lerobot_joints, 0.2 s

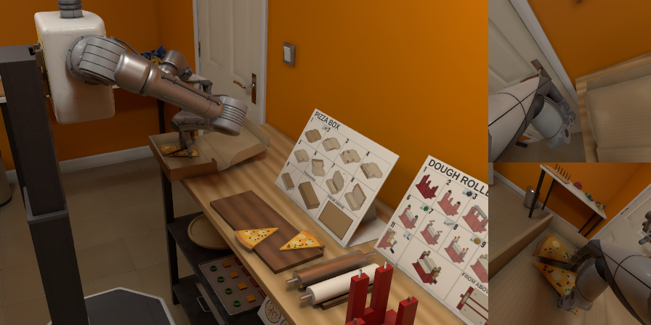R joints 60 17 -97 101 38 -37 29, 432 179 19, 0 2 -100, 9 100 2, 56, tips 12 10 134, 26 79 135, 7 85 135, -11 46 63. L joints 16 59 -35 124 22 -70 75, 580 328 146, 8 -16 -98, -96 -26 -4, 0, tips 22 -47 87, 18 -52 135, 7 -48 81, -11 -43 71. Torso joints 892. Base. Camera -99 -1467 810, 39 81 -44, 90 -43 0
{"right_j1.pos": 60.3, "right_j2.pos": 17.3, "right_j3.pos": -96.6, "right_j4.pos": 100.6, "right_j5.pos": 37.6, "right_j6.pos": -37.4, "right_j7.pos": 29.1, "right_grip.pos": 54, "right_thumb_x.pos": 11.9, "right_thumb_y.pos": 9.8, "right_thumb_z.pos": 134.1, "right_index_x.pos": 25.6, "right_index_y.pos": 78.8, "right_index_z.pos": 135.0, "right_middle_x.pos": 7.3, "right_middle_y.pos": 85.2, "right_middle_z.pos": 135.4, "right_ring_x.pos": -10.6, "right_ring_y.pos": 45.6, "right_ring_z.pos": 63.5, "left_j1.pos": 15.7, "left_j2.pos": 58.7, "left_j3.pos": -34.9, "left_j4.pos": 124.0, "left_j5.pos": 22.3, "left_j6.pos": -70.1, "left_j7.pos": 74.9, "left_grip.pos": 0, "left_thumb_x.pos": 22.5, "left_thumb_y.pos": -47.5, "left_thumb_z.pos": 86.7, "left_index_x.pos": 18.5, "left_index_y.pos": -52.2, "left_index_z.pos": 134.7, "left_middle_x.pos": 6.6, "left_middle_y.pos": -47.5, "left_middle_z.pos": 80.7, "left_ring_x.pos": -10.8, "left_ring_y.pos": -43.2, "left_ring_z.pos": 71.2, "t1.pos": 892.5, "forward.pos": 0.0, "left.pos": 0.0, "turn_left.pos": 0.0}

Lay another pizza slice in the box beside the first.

{"right_j1.pos": 60.4, "right_j2.pos": 17.4, "right_j3.pos": -96.6, "right_j4.pos": 100.6, "right_j5.pos": 37.6, "right_j6.pos": -37.3, "right_j7.pos": 29.0, "right_grip.pos": 40, "right_thumb_x.pos": 9.9, "right_thumb_y.pos": 16.5, "right_thumb_z.pos": 133.7, "right_index_x.pos": 26.0, "right_index_y.pos": 75.7, "right_index_z.pos": 135.3, "right_middle_x.pos": 7.2, "right_middle_y.pos": 81.4, "right_middle_z.pos": 134.7, "right_ring_x.pos": -10.5, "right_ring_y.pos": 45.6, "right_ring_z.pos": 63.4, "left_j1.pos": 15.7, "left_j2.pos": 58.7, "left_j3.pos": -34.9, "left_j4.pos": 124.0, "left_j5.pos": 22.3, "left_j6.pos": -70.1, "left_j7.pos": 74.9, "left_grip.pos": 0, "left_thumb_x.pos": 22.7, "left_thumb_y.pos": -47.9, "left_thumb_z.pos": 86.3, "left_index_x.pos": 18.0, "left_index_y.pos": -52.0, "left_index_z.pos": 134.6, "left_middle_x.pos": 6.3, "left_middle_y.pos": -46.8, "left_middle_z.pos": 80.1, "left_ring_x.pos": -11.1, "left_ring_y.pos": -43.2, "left_ring_z.pos": 71.1, "t1.pos": 892.5, "forward.pos": 0.0, "left.pos": 0.0, "turn_left.pos": 0.0}
